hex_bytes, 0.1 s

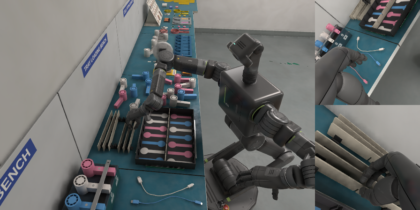R -138 898 883, -9 100 1, -99 -9 11, 6, tips 15 36 125, 24 58 126, 6 57 126, -10 40 66, -21 39 59. L 347 706 404, 0 100 0, 82 0 -57, 96, tips 15 12 123, 21 -106 124, 4 -106 125, -13 -107 122, -28 -104 102. Base. Camera 1736, 0 64 77, 100 0 0

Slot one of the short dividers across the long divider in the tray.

8008028208027FF7F3F00800800800800800800800800800800800800800800800800800800800800800000800800800800800800800800800800800800800800800800800800
